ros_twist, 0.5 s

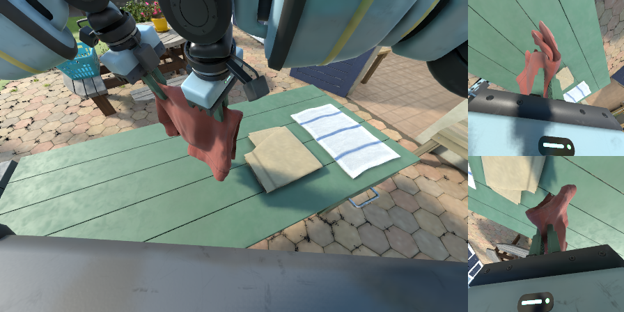R 461 49 1125, 31 0 -95, -85 45 -28, 8. L 537 204 1127, 22 -17 -96, 86 -42 27, 9. Base. Head 3 52. Camera 172 5 1342, 61 3 -79, 5 -100 0

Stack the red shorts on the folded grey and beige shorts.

right_twist: {linear: {x: 0.000, y: 0.000, z: 0.000}, angular: {x: 0.00, y: 0.00, z: 0.00}}
right_gripper: {position: 0.005}
left_twist: {linear: {x: 0.000, y: 0.000, z: 0.000}, angular: {x: 0.00, y: 0.00, z: 0.00}}
left_gripper: {position: 0.005}
cmd_vel: {linear: {x: 0.096, y: -0.144}, angular: {z: -0.275}}
head: {pan: 0.00, tilt: 0.00}
